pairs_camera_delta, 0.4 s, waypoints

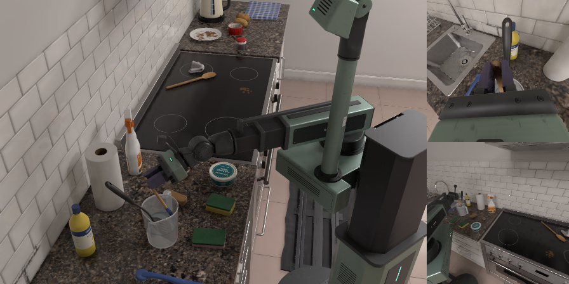R -192 118 1441, -84 53 -12, -44 -53 73, 16. Base. Camera 1206, -1 -81 -59

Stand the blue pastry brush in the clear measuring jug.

position x=+0 y=+36 z=+26 rotation rx=-0.4 ry=-0.5 rz=+0.8 grip=-16 | base forward=+0 left=+0 turn_left=+0.0
